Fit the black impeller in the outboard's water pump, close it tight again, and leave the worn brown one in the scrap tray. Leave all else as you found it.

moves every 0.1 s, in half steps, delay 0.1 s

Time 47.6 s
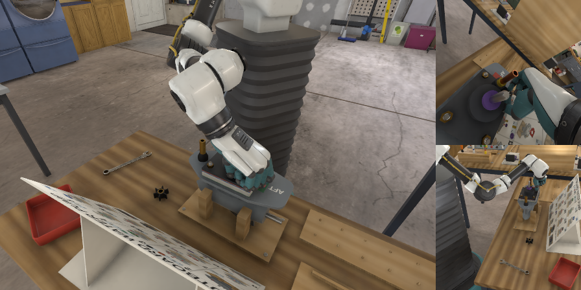C538 R515590338500600500590500457003t517534607i518561608m506543574r490540566l479539560e478552424

R502498501500470500500t501504497i502492496m500500498r500501498l500500499
R502498501500432500500t501510494i502487493m500500497r500500497l501500497
R502496501499408502500t501508496i502489495m500500497
R503498503500404500500t500509495i502488494m500500497r500500497l501501497
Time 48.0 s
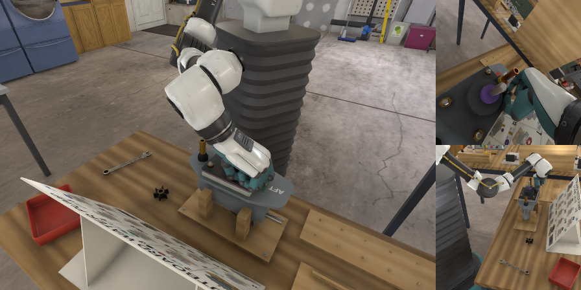C538 R515591338500600500598500482002t518535605i518560608m506543572r490540564l479539558e481550420

R503498503500410500500t500509495l500500498
R502496505500436500500t500504498i501495498m500500499r500500499l501500500
Rt500499500i500501500m500500502r500500502l500500502
R499498504500514500500t500497502i500503500l500500502
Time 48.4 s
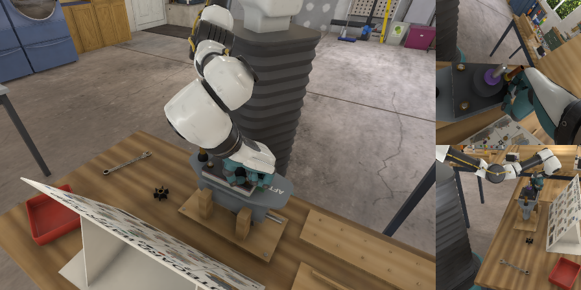C538 R515591338500600499595500532003t519534605i518560608m506543570r490540562l479540556e496539406

R497498503500552500500
R497498503500580500500t500498501
R499494504500594500500t500500499
R501494504500600500500t499505499m500500503r500500502l500499502
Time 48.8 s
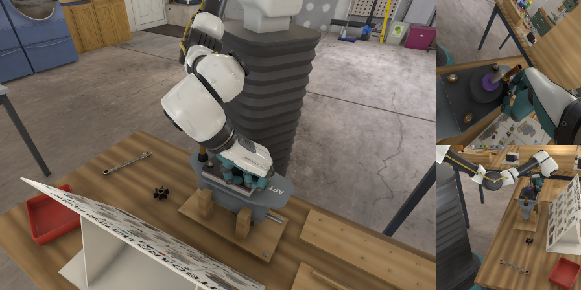C538 R514591338499600500599501490007t519531607i518563608m506543571r490540564l479540558e485547416

R502494505501576498500
R505496504499540497500
hold
R502498501500496500500t500500499i500497499m500500499
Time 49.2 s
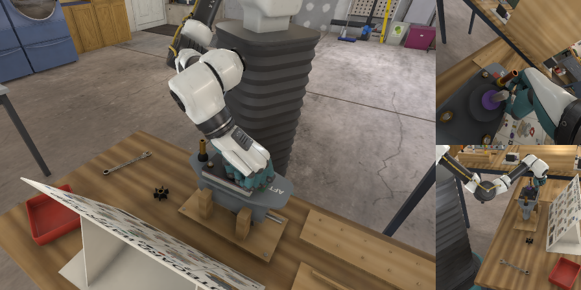C538 R515590338500600500590500457003t518535607i518563608m506543574r490540566l478539559e478552424

R502498501500462500500t501506496i501492496m500500497r500501498l501501498
R504498501499424502500t501511493i502488493r500500497
R504496501499404502500t502512493i503487493m500500497r500500497l501501497
R506496502500406500500t501513493i503486493m500500497r500500497
